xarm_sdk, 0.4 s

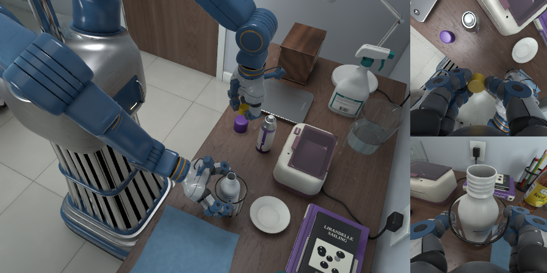R 595 -128 925, 88 22 -42, 24 -97 0, 70, tips 0 -48 116, 15 46 117, -16 44 117. L 556 48 1045, 1 0 -100, 77 -64 0, 16, tips 0 20 115, 16 -18 117, -16 -19 118. Camera 720 -500 1631, -28 56 -78, 88 47 1
right.set_servo_cartesian([595.0, -127.9, 925.2, 179.6, -65.0, 14.5])
right.set_gripper_position(520)
right.move_thumb(0.0, -47.8, 115.7)
right.move_index(15.1, 46.0, 117.3)
right.move_middle(-15.9, 43.7, 117.2)
left.set_servo_cartesian([555.6, 47.7, 1045.3, 179.8, -0.4, 50.3])
left.set_gripper_position(118)
left.move_thumb(0.0, 19.9, 115.3)
left.move_index(15.5, -18.3, 117.4)
left.move_middle(-15.8, -19.0, 117.9)

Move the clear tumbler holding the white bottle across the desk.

right.set_servo_cartesian([558.7, -106.2, 888.6, 179.7, -64.8, 19.9])
right.set_gripper_position(409)
right.move_thumb(0.0, -27.6, 111.9)
right.move_index(15.4, 28.4, 114.3)
right.move_middle(-15.7, 30.8, 115.4)
left.set_servo_cartesian([555.3, 47.6, 1045.6, 179.8, -0.4, 50.3])
left.set_gripper_position(8)
left.move_thumb(0.0, 16.3, 113.7)
left.move_index(10.9, -15.2, 116.0)
left.move_middle(-11.6, -15.1, 116.1)
